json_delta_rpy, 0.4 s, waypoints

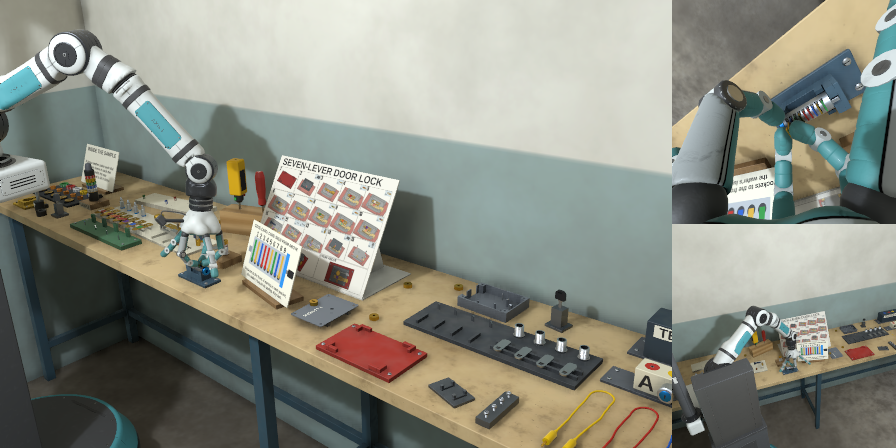R 261 -535 51, -16 3 -99, 97 -17 -16, 10, tips 0 -13 133, 109 -35 133, 8 11 132, -8 10 133, -113 -37 129. Base. Camera -876 -1740 750, 77 53 -35, 55 -83 -5

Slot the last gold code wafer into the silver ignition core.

{"arm": {"position": {"x": -0.6, "y": -2.8, "z": 0.0}, "rotation": {"roll": -0.2, "pitch": -0.4, "yaw": 0.0}, "thumb": {"thumb_x": 0.0, "thumb_y": 0.0, "thumb_z": 0.1}, "index": {"index_x": 3.6, "index_y": -1.1, "index_z": -3.7}, "middle": {"middle_x": -1.0, "middle_y": 0.2, "middle_z": -0.5}, "ring": {"ring_x": 2.3, "ring_y": 0.5, "ring_z": -0.3}, "little": {"little_x": -0.3, "little_y": 0.0, "little_z": 0.5}}, "base": {"forward": 0.4, "left": 0.2, "turn_left": 0.0}}
